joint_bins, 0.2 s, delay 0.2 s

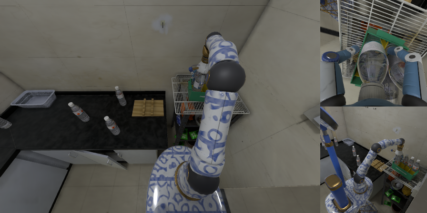R joints 8 32 -6 68 2 80 0, 582 -112 392, 0 -3 -100, 97 -24 0, 71, tips 0 -46 146, 35 25 146, -36 22 147. Torso joints 583. Base. Head 0 52. Camera 16 151 850, 62 0 -78, 0 -100 0

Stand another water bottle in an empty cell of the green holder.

128 128 128 124 128 132 128 136 128 128 128 128 128 128 128 128 128 128 128 128 128 128 128
